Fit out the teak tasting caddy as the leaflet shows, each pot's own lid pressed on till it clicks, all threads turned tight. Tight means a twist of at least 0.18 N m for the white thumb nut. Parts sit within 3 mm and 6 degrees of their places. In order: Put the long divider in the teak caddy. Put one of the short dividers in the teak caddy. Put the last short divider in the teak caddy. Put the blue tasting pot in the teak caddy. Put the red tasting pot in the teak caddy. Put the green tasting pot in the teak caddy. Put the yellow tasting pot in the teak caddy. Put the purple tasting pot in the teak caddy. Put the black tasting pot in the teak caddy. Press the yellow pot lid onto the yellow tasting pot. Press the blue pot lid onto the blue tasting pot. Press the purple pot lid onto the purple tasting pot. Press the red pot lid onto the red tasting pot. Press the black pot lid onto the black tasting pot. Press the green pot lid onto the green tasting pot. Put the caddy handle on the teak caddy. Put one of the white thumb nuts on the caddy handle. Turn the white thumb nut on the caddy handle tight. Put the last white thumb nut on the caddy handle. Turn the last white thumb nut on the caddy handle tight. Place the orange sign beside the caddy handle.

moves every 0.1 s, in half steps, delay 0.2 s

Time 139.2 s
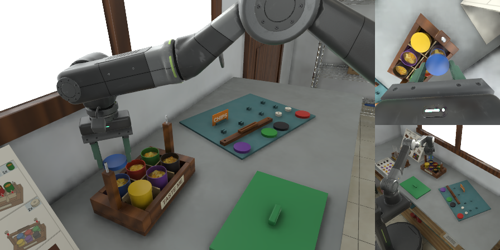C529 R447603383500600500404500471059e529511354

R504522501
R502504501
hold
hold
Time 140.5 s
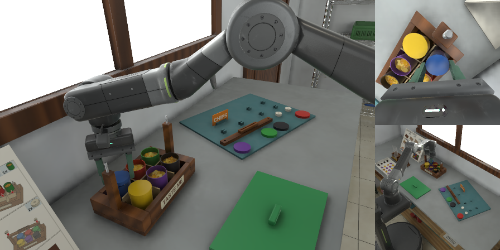C529 R447612382503600491404500471059e526519357

R501506503
R501512504
R501516503
R502518501
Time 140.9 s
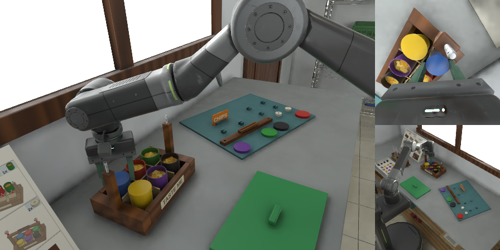C529 R447614382500600500404500471059e526517354

R502522501
R504524501500500500500
R504522499
R503512499
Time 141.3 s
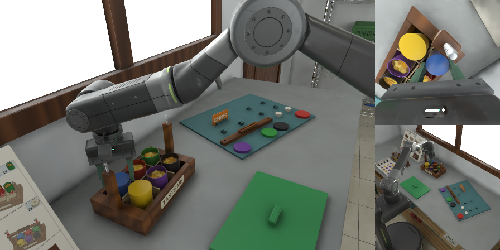C529 R447615382500600500404500471059e526518354

R502502501
R504498501
R504496501500500500510
R504496499
